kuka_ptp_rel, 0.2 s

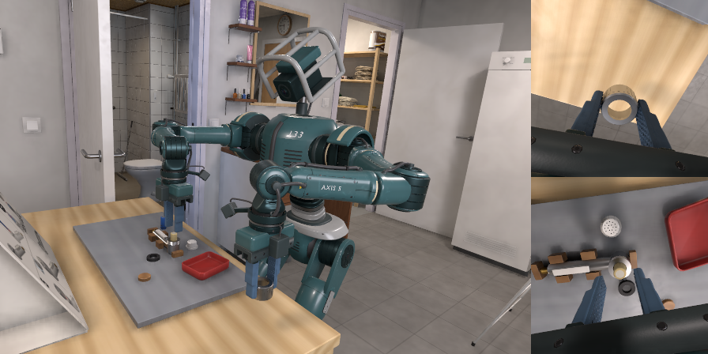R joints 91 18 -89 86 -89 91 -112, 482 -36 97, 0 1 -100, 0 100 1, 38. L joints 89 54 -84 83 89 -95 119, 519 341 106, -1 0 -100, -100 0 1, 43. Torso joints 379. Base. Camera 963 755 467, -70 -67 -24, -70 71 7

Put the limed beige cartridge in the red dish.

R: PTP_REL {A1 -0.91, A2 -0.15, A3 -0.57, A4 -0.11, A5 -0.82, A6 -0.90, A7 0.04}
R: GRIP(34.8)
L: GRIP(33.5)
